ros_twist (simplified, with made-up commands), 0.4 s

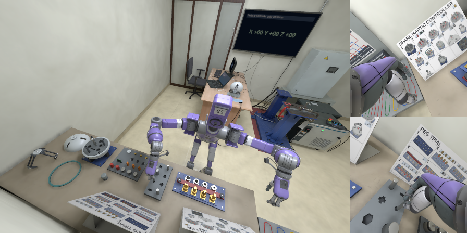R 594 -333 112, 0 0 -100, 100 0 0, 2, tips 16 38 124, 24 54 125, 6 56 125, -10 40 61. L 530 354 243, 0 0 -100, -100 0 0, 50, tips 15 -14 124, 24 -80 125, 6 -79 125, -10 -40 66. Base. Camera 961 -102 1000, -75 -21 -63, -31 95 6

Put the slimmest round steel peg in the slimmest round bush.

right_twist: {linear: {x: -0.006, y: 0.032, z: 0.113}, angular: {x: 0.00, y: 0.00, z: 0.00}}
right_gripper: {position: 0.000}
right_thumb: {thumb_x: 0.000, thumb_y: 0.000, thumb_z: 0.000}
right_index: {index_x: 0.000, index_y: 0.000, index_z: 0.000}
right_middle: {middle_x: 0.000, middle_y: 0.000, middle_z: 0.000}
right_ring: {ring_x: 0.000, ring_y: 0.002, ring_z: -0.004}
left_twist: {linear: {x: 0.000, y: 0.000, z: 0.000}, angular: {x: 0.00, y: 0.00, z: 0.00}}
left_gripper: {position: 0.050}
left_thumb: {thumb_x: 0.000, thumb_y: 0.000, thumb_z: 0.000}
left_index: {index_x: 0.000, index_y: 0.000, index_z: 0.000}
left_middle: {middle_x: 0.000, middle_y: 0.000, middle_z: 0.000}
left_ring: {ring_x: 0.000, ring_y: 0.000, ring_z: 0.000}
cmd_vel: {linear: {x: 0.000, y: 0.000}, angular: {z: 0.000}}
